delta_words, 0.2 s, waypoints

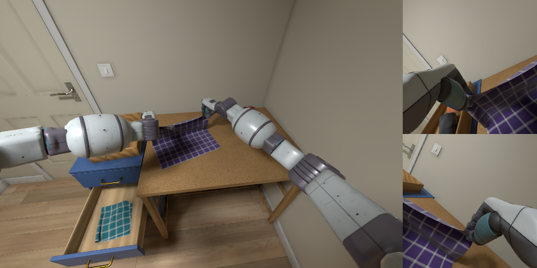R 23 547 824, -19 90 40, -39 -44 81, 0, tips 19 50 153, 29 63 155, 6 60 154. L -276 543 675, -18 90 41, 34 45 -83, 0, tips 18 -49 154, 26 -63 155, 6 -63 156. Base. Head -7 41. Camera 1507, 0 66 75, 100 0 0

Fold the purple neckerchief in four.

R right 10 down 7 near 20 tipaway 0 open 1t505526489i499480492m501491496 L right 11 down 9 near 21 tipnear 1t506470488i503519492m501511494 B500500500 E501501
